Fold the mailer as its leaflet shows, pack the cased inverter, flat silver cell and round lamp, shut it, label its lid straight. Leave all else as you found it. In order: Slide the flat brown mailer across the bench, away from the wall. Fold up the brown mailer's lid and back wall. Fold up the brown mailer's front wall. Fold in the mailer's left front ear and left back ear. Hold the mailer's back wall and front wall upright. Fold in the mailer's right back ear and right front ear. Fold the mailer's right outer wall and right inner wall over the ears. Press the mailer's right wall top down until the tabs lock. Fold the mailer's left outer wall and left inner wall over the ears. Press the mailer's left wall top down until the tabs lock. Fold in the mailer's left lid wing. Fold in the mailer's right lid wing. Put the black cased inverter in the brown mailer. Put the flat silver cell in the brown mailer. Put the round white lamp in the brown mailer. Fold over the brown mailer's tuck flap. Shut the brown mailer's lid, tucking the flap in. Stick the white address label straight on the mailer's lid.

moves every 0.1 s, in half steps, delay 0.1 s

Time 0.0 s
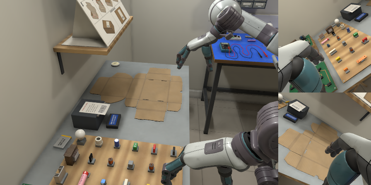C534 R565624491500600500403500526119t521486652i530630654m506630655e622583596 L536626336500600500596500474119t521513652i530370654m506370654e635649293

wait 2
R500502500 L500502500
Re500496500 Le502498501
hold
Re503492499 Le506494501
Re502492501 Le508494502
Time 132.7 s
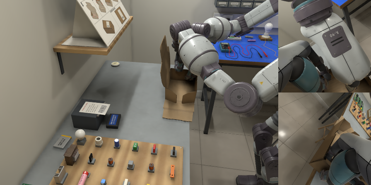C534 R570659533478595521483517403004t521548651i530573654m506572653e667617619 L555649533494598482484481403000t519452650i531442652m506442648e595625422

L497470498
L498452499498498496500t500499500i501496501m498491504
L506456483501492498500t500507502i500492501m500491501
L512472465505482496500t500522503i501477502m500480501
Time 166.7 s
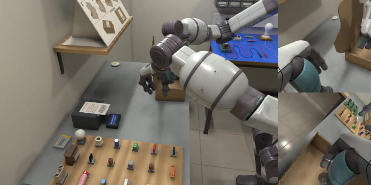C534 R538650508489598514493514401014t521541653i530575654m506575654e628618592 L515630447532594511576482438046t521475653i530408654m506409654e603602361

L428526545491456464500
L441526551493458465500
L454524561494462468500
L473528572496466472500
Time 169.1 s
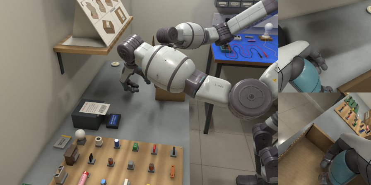C534 R529659505487598514493513401014t521541653i530575654m506575654e625619586 L502641480560575529580444479046t521475653i530408654m506409654e585606395

R501538498 L518496497500498500500
R502536501 L535494493501496503500
R502528501 L540492489508492510500
Ri500504502 L534490486517488515500
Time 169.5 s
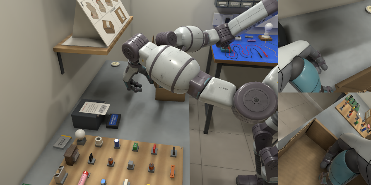C534 R529662504486598513493512401011t521541653i530572653m506574654e626621585 L507640479558576530582446481046t521475653i530408654m506408654e587607392

Rm500502501 L532490489522484518500t500501501
Ri500507503 L535488493524484522500
Rm500503501 L537488501524486522500t499504501
R502524508503498502500i501509503m500504501 L535488507524486522500t499506501
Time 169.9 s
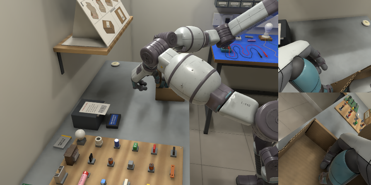C534 R530662504486598512493511401011t521541653i529570653m506573654e626621585 L514638477542578547591461483043t522471653i530408654m506408654e600615380

R504526509498498511500i501510504 L532490513524486522500t499507501
R506526509495498520500i501511504 L532492517523488523500t500507501e571536468
R511528509489498533500i501512504 L530492520521488522500t501507501
R514530511484498542500i501514504 L525492524521490520500
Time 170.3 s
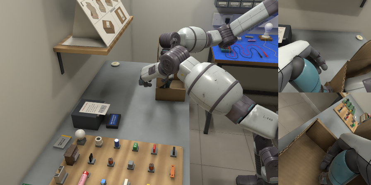C534 R530662504476597508493506400012t521541653i530569653m506576655e631623588 L520636480524575561597479487046t520474653i530408654m506408654e615623372

R514532511482498545500i501515504m500499500 L519496530517494515500
R514534508481500547500i501516504 L510498534511496509500t502498500i500501500m500501500
R513536506483504548500i502517504 L503498537t502494499i500504500m500504500
R511536505484506546500i502518504 L502502536t501492499m500505500
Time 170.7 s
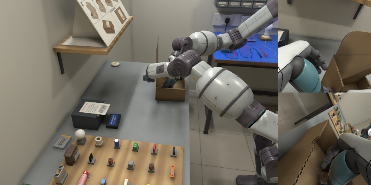C534 R532662505442581493493486401011t520542653i529571653m506576655e655632596 L524634487515571569599490490046t520476654i530410654m506410654e624630373

R506532501491504530500i502518504 L498500538i500504500m500505500
Rt502498501i502517504 L494502536t501495500i500505500m499500500
Rt503496501i502516504 L486500534i500507500m500499500
L482500529t502503500i500510500
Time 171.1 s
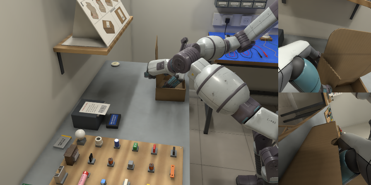C534 R533663506431572490494480402013t519543653i529577655m506576655e663634597 L524634494515570569599490490035t520469653i530415654m506412654e621631378

Rt504496501 L480500521t502497499i500501499m500503499
Ri503511502 L483500516t503484496i499505498m500507498
Rt505495502i503509502 L484500511t503472493i499511496m500510497
L483500508t503474493i500514496m500509498
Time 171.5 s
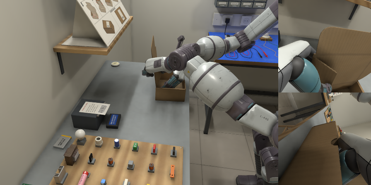C534 R533663506431572490494480402015t519543652i530580656m506576655e663634597 L521634498515570570599489490018t522459650i529422653m506418653e618631382

Rt505495502i503507501 L486502503t501488497
Rt505494502i503506501 Lt499501501i500506499m500503501
Rt506494502i502505501 Lt500498500i500508498m500502500
Ri502504501 Lt500494498i500509497m500502500
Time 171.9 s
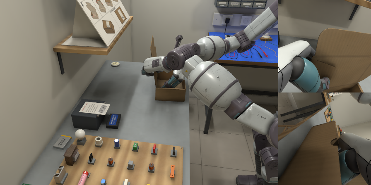C534 R533663506431572490493481402016t520542653i530579656m506576655e663635597 L520633498515570570599490490007t522453650i530427652m506424652e617631383

Rt507494501i502503500 Lt500498500i500504499m500499500
Li500505499m500501501
Ri502502500 Lt500495499i500507498m500502500
Rt508494502i501501501 L500504500i500506499
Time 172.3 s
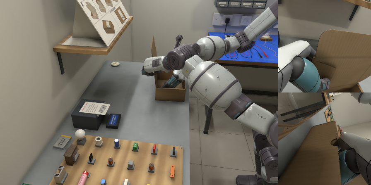C534 R532663505431572491493481402016t520541653i530579655m506576655e663635597 L520633498515570570599490490007t522454650i530428653m506424653e617631383

Rt505496501i501500500m500499499 L510506495t500498499i500501499m500500499
Rt503503500i500496499m500498499 L521506489t500501500i500499500m500498500
Rt503508499i499493498m500497499 L520508482i500499500m500497500
Rt503509498i500491498m500497499 L512506477t500501500i500499500m500498500
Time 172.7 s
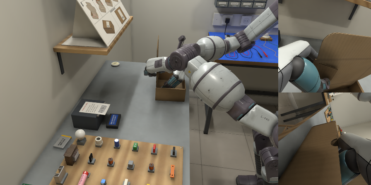C534 R533663505431572491493481402015t519541653i530579655m506575654e663635597 L523634497514570570599490490009t522454650i530426653m506424652e619632381

L506504471t500501500i500499500m500499500
Rt503503499i501493498 L502504466t500502499i500498499m500498499
R498524503t501498500i501496499m500501500 L497504463t500510501i499493500m500493500
Rt501496501i501497499 L492504463t500518501i499486500m500488500
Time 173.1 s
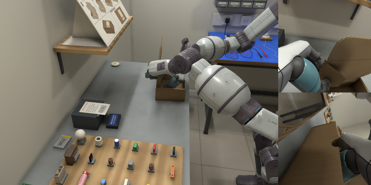C534 R533663505431572489494480402005t521549651i529576654m506572653e663635597 L524634491514570570599490490017t521458650i530422653m506419653e623631376

Rt501495502i501498500m500502501 L486504461t500521502i499484501m500487501
Rt501496502i501497500 L483504459499500497500t500512501i500486500m500493501
Rt501497501 L483502447t500503501i500497501m500500501
L487502441498500499500i500503501
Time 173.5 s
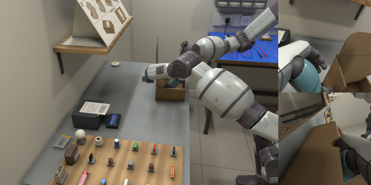C534 R533663505431572489494480402006t521549651i529576654m506574654e663635597 L523634483515570570599489490051t521477652i529404654m506406654e624629371

Rt501496502 L491504457
Rt501495502i501498500
L497504501
Rt501494501
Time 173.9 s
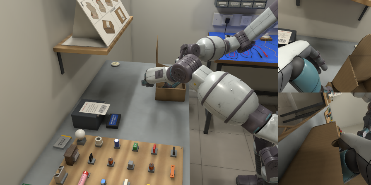C534 R533663505431572490494480402006t521548652i528576655m506574654e663635597 L522634475515571569599489490046t521475653i529409655m506409654e626626366

hold
Rm500501500
Rt501495502 L496506500
Rt501495502 L495506501
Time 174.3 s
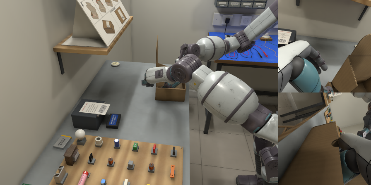C534 R533663505431572489494480402008t520547651i528576655m506575654e663635597 L522634475515571569599489490046t521475653i529409655m506409654e626626366

L495506501
hold
Ri501499500
hold
R498518503
R498502503
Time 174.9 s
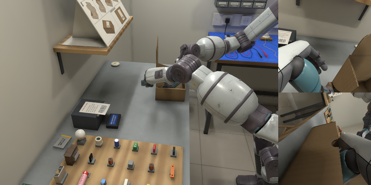C534 R533663505431572490494480402008t520547652i528576655m506575654e663635597 L521635475515571569599489490046t521475653i529409655m506409654e626626366

R503484507
R516468512e509494512
R532450524498502499500t501497500m500501500e525490524 L512492500498504503500t500499500i500504500m500502500
R547438542491506492500t500493500i500505500m500506500 L540472496494510510500t500495500i500507500m500506500
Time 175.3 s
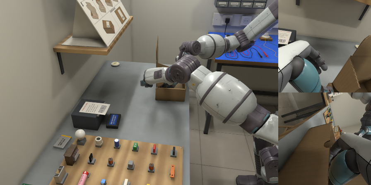C534 R534659507432573491493481402013t521542653i529575655m506575654e664634598 L520635475515571569599489490046t521475653i529409655m506409654e626626366

R553428563482512487500t500486500i500512500m500513500 L565458493488516521500t500492500i500510499m500509500
R554428573474518482500t500485500i500515500m500515500 L582460492482524534500t500490500i500511499m500511500
R553438574470524477500t500489500 L587474495479532539500t500490500i500506500m500511500
R542446577468528471500t500494500 L585484498477538542500t500491500i500504500m500505500
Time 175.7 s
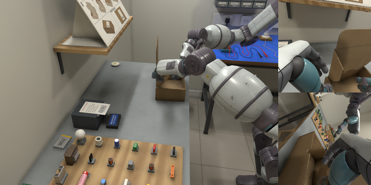C534 R546644519438578486482469407039t521528653i529588655m506589654e674629608 L534628474510580560597505477026t522466653i529420654m506419654e630623358

R529452583469530470500e554478535 L574490505476540539500t500498500i501503500m500504500
R514458593472530469500e540476531 L563498515476538535500t500498500e501464463
R500464600476530467500 L551502528477538530500t500498499
R485468606480530467500 L540504543476540528500t500501500i500499500
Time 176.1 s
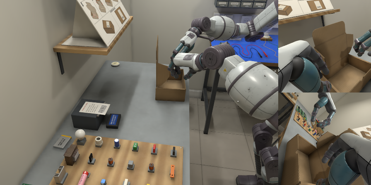C534 R552634537453586481456458421046t521525653i529591655m506591654e685624616 L548626475500590543583524450017t522461653i530424654m506425654e634616348

R475474607484532465500 L530510558476544525500t500498500i500501500
R468478607489532465500 L519514572473546521500t500494499i499504499m500503499
R459480602490530463500 L508522580472548518500t501485496i499509497m500505498
R448486593489532460500 L498528581471550517500t500501500i500500501m500499500
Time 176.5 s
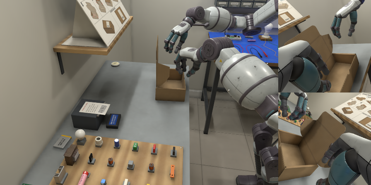C534 R546629561474594479427466440046t521525653i529591655m506592654e681615624 L554629489493597524554524420007t522455652i529428653m506427654e619614356

R440490580489534456500 L487536576470552515500t499505502
R431496563491534453500 L475544569469552512500
R423500549492534451500 L464550563470552510500i500498500
R418506532492534451500 L459554559470552510500
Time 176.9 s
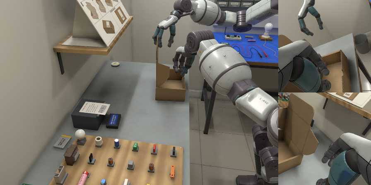C534 R535627574497597475410487459046t521525653i529591655m506592654e668611625 L550636501489599508524510403014t521459653i530425655m506425654e605612368

R415512516492532451500 L453558558471548508500
R416516503494532452500 L450566559474544508500
R420520489495530455500 L457560551480534506500
R433522471496526460500 L476534528488518504500
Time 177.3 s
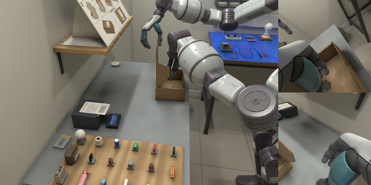C534 R520630576525591466404519481046t521525653i529591655m506592654e643606617 L540649513484598492490491401015t521460654i530425654m506425654e590609388

R448524450496522467500 L493510508
R465526427498518473500 L502500497502500501500
R479530408498514480500
R495534396498510487500
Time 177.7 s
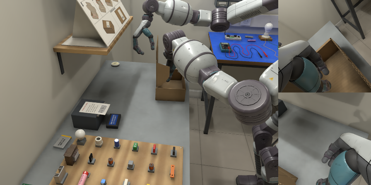C534 R510634565540581458409541494046t521525653i529591655m506592654e624603605 L538652515482598490486487402015t521460654i530425654m506424654e587608394

R505530407500506493500
R505516445
R501502482
hold
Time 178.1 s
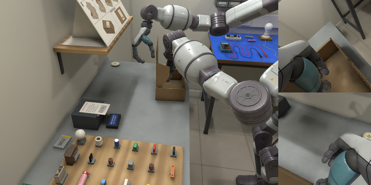C534 R510638549542580456411546497046t521525653i529591655m506592654e621607597 L538652515482598490486488402015t521460654i530425654m506424654e587608394

hold
hold
L500500500
L503498499
hold
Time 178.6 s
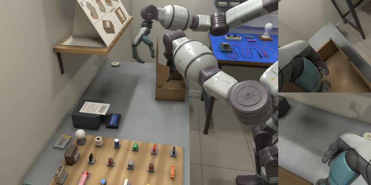C534 R511639550542579456411545497046t521525653i529591655m506592654e621607597 L538652515482598490486488402015t521460654i530425654m506424654e587608394

hold
R498502499 L500500500
hold
hold
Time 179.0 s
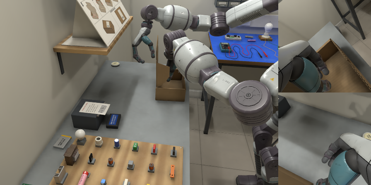C534 R510639550542579456411545497046t521525653i529591655m506592654e621607597 L539651515482598490486488402015t521460654i530425654m506424654e587608394

L488512509
L472528518
L464538525
L461540526
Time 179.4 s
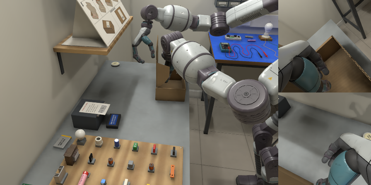C534 R510639549542580456411545497046t521525653i529591655m506592654e621607597 L534656518482598490486488402015t521460654i530425654m506424654e586609398

R500500500 L474538517499498502500
R503498499 L489536507
R516498500 L500536500
R529496502499500502500 L501536498
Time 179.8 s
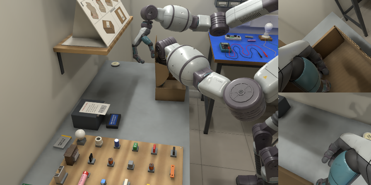C534 R511639549542580456411545497046t521525653i529591655m506592654e621607597 L530663520482598490487487402014t521460654i530425654m506425654e586610402

R536498506498504503500 L501534498
R534498506494508506500
R531498503489510507500t500499500 L499532495i501496502m500498501
R533496499483512508500 Li501494503m500497501
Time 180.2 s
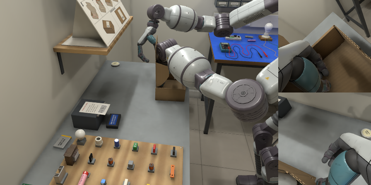C534 R518638550537580453409542499044t522527653i529591655m506592654e628610601 L531663521482598492487490401011t521460654i529429653m506427654e587612402

R535494493482514515500t499496500 Lm500496501
R534490490482514522500 Li501492504
R529490483482514526500t500494501 L501532491500502507500i501491504m500495502
R527492479482514526500t500493501 L505532489507504516500i501490504m500494502
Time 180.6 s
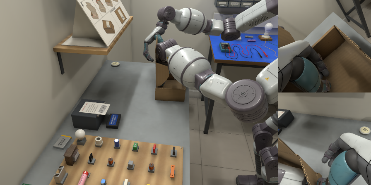C534 R526636548520577439404528505044t520527653i529591655m506592654e647620606 L531663521480598494487492401011t521460654i530430653m506427654e588612401

R523494474482512526500t501494501 L508534486517504526500i501488504m500494502
R519494472483510525500t502495501 L511536486521502534500i501487504m500495501
R513496468486506519500t502496501 L511538486526500539500i501485504
R505498465491504511500t502499501i500498500m500499500 L510540487524498541500i501484504m500502499
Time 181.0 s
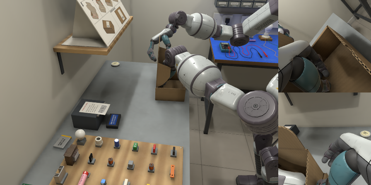C534 R529634543504572431401514509048t520523653i529591655m506592654e658627605 L532663520463592508487504401013t521460654i529431653m506421656e595617392

R496498465495502504500t502505500i500496500m500496500 L511540490524496541500i502483505m500504499
R490496466t502508499i500496499m500498500 L509540494524494541500i502483504
R487498467t502516497i500490498m500495499 L507538497516496528500t502501500i502483504
R486500466500500500500t503525494i500484496m500493498 L500536500503498514500t503502500i502482503
